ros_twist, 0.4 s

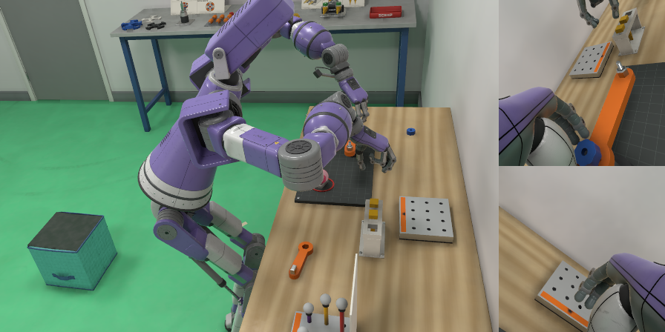R 489 -180 171, 0 0 -100, 97 -23 0, 45, tips 15 17 125, 24 77 125, 6 77 126, -10 40 66. L 490 142 155, 0 3 -100, -55 84 3, 39, tips 15 -20 124, 23 -74 125, 6 -74 125, -10 -41 66. Base. Camera 216 -1323 970, -6 83 -55, 99 -1 -12

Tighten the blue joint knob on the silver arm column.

right_twist: {linear: {x: 0.000, y: 0.000, z: 0.000}, angular: {x: 0.00, y: 0.00, z: 0.00}}
right_gripper: {position: 0.045}
right_thumb: {thumb_x: 0.000, thumb_y: 0.000, thumb_z: 0.000}
right_index: {index_x: 0.000, index_y: 0.000, index_z: 0.000}
right_middle: {middle_x: 0.000, middle_y: 0.000, middle_z: 0.000}
right_ring: {ring_x: 0.000, ring_y: 0.000, ring_z: 0.000}
left_twist: {linear: {x: -0.002, y: -0.001, z: -0.001}, angular: {x: 0.01, y: -0.04, z: 1.44}}
left_gripper: {position: 0.039}
left_thumb: {thumb_x: 0.000, thumb_y: 0.000, thumb_z: 0.000}
left_index: {index_x: 0.000, index_y: 0.000, index_z: 0.000}
left_middle: {middle_x: 0.000, middle_y: 0.000, middle_z: 0.000}
left_ring: {ring_x: 0.000, ring_y: 0.000, ring_z: 0.000}
cmd_vel: {linear: {x: 0.000, y: 0.000}, angular: {z: 0.000}}
